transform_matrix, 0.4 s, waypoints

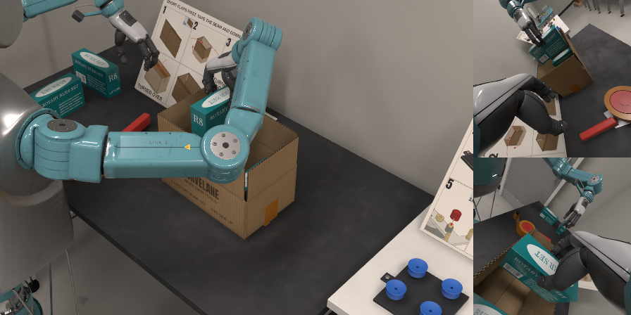R 506 -311 1063, 0 1 -100, 19 98 1, 44, tips 15 16 124, 21 75 126, 4 75 126. L 563 -7 1029, 2 0 -100, -12 99 0, 57, tips 15 -11 125, 21 -82 126, 4 -83 125. Base. Camera -600 -1061 1984, 65 42 -64, 54 -84 0
right matrix: -0.983 0.186 0.004 0.506 0.186 0.983 0.006 -0.311 -0.003 0.006 -1.000 1.063; gripper: 0.044; thumb: 0.015 0.016 0.124; index: 0.021 0.075 0.126; middle: 0.004 0.075 0.126
left matrix: -0.992 -0.123 0.020 0.563 -0.123 0.992 0.002 -0.007 -0.020 0.000 -1.000 1.029; gripper: 0.057; thumb: 0.015 -0.011 0.125; index: 0.021 -0.082 0.126; middle: 0.004 -0.083 0.125
base: 0.000 0.000 0.000

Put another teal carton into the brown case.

right matrix: -0.983 0.185 0.005 0.507 0.185 0.983 0.006 -0.311 -0.004 0.007 -1.000 0.979; gripper: 0.029; thumb: 0.016 0.035 0.121; index: 0.021 0.063 0.123; middle: 0.005 0.068 0.124
left matrix: -0.992 -0.123 0.020 0.562 -0.123 0.992 0.003 -0.007 -0.020 0.000 -1.000 1.029; middle: 0.004 -0.084 0.125
